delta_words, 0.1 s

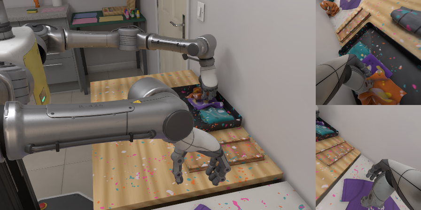R 66 446 461, -8 100 -1, 97 8 22, 59, tips 12 13 134, 25 88 135, 7 88 135, -11 89 131. L 185 578 1097, 0 89 46, -19 -45 87, 0, tips 17 -43 133, 25 -59 135, 6 -61 135, -11 -55 132. Base. Camera 1427, -2 49 87, 100 4 0

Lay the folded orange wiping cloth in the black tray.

R right 0 open 1t500500500i500499500m500500500r500499500 L right 0 open 1t499501500i500499499m500498500r500494499 B500500500
